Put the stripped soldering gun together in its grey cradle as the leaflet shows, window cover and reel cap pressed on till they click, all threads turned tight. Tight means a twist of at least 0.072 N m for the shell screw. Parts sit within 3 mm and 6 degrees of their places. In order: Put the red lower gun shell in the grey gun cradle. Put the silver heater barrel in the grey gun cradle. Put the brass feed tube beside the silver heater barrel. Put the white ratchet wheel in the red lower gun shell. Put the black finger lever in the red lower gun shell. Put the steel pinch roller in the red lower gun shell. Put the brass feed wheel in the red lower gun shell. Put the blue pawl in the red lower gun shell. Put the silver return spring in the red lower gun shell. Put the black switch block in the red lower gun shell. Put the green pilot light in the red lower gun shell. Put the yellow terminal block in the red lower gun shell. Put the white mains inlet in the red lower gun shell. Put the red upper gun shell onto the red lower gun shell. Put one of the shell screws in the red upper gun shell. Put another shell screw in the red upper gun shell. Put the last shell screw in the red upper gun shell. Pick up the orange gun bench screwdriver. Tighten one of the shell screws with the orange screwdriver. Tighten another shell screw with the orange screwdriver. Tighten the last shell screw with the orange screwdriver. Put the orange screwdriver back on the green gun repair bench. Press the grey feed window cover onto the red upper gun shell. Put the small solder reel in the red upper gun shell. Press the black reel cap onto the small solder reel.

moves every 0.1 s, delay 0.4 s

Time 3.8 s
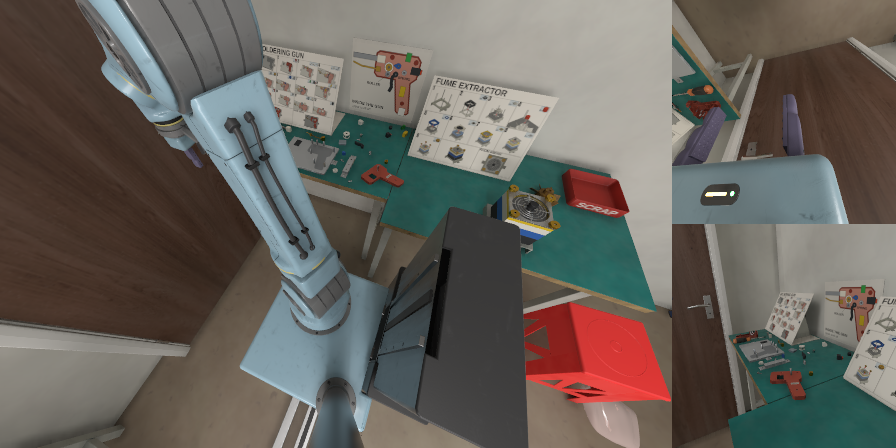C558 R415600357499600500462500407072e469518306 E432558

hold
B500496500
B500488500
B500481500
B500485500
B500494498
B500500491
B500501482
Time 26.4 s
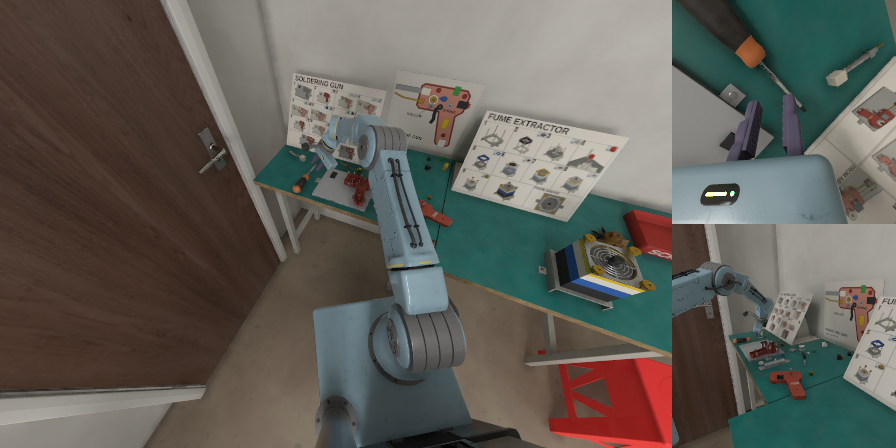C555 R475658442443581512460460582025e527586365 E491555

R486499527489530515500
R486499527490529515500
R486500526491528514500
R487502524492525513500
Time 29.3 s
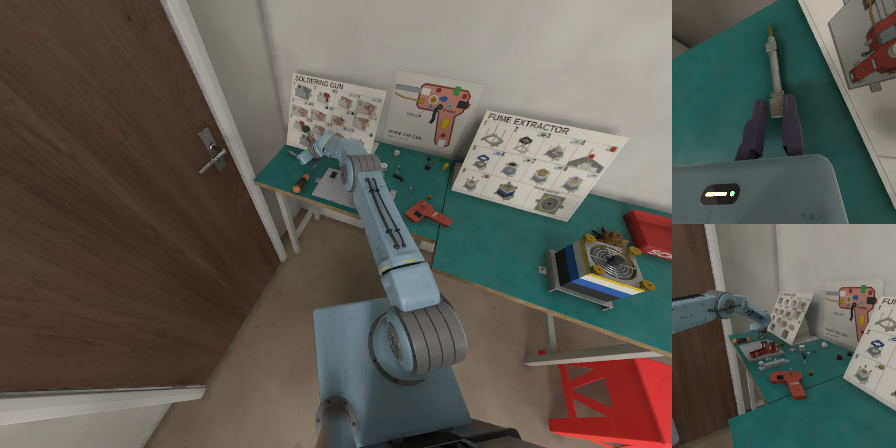C555 R461665464437561547560499580015e517607367 E491555

hold
R505489497500499500500
R512479492500498500500
R526481484500497500500
R536491476500495500500
R544494471499494500500
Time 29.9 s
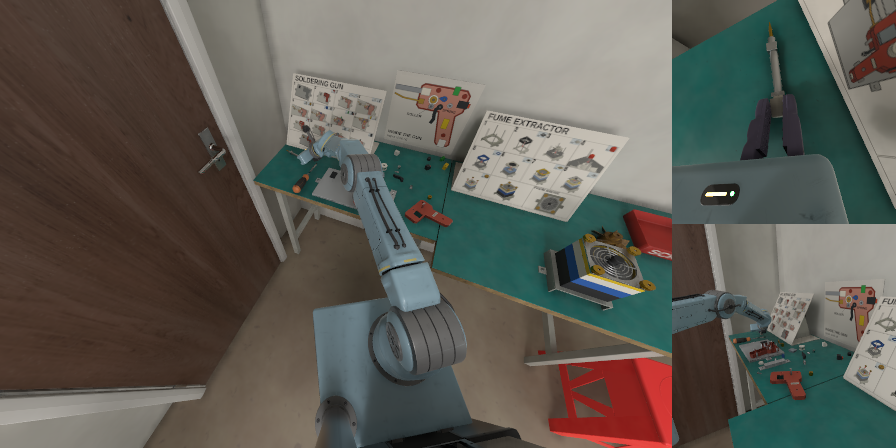C555 R462665464437562547559499580015e518605367 E491555

R546494469499493500500e554470494
R548495468500493500500
R549495468500493500500
R549495467499492500500
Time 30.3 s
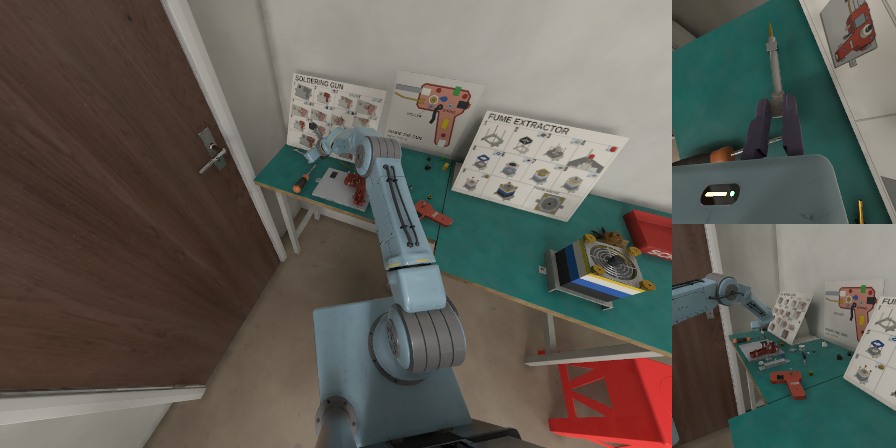C555 R474659456435561544555499583015e534588366 E491555

R548495468499492500500
R545497471500494501500
R539500475500495501500
R525505484499496500500
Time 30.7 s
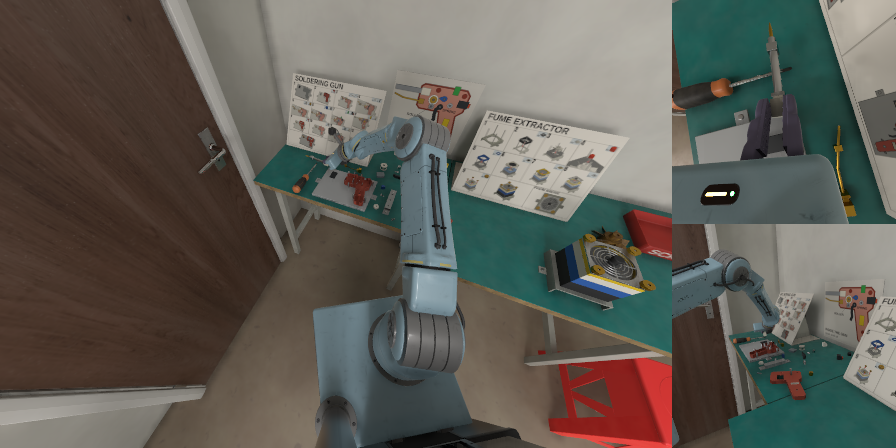C555 R495656442431562538547499588015e557577361 E491555

R510508494
R502508499
R501504500
hold
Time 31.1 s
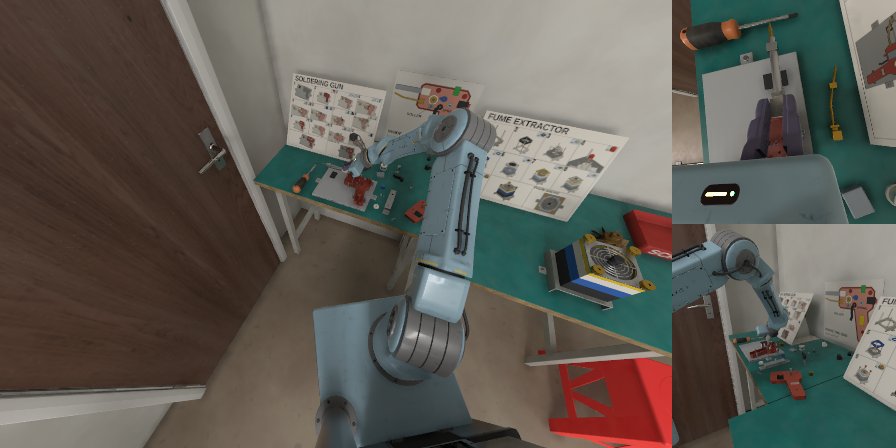C555 R512656431428562532539499592015e570573355 E491555

hold
hold
hold
hold
